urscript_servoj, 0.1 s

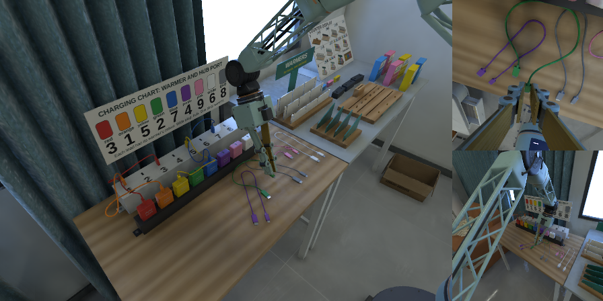R joints -8 52 86 11 72 -4, 738 166 89, -51 11 -85, 7 -98 -16, 11. Torso joints 90. Camera 370 715 744, 55 -51 -66, -69 -72 -2
servoj([-0.1472, 0.9155, 1.4964, 0.1892, 1.2540, -0.0699])
rq_move(238)
set_torso([0.090])

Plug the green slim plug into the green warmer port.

servoj([-0.1317, 0.8572, 1.5273, 0.2119, 1.1943, -0.2356])
rq_move(255)
